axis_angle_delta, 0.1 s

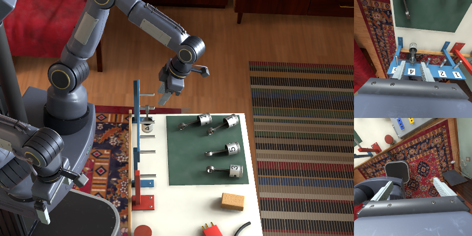R 300 -351 384, 0 0 -100, 0 -100 0, 110. L 394 201 222, -35 -14 -93, 36 -93 0, 40. Base. Camera 783 -1006 1673, -17 61 -78, 95 31 4

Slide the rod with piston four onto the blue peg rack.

done
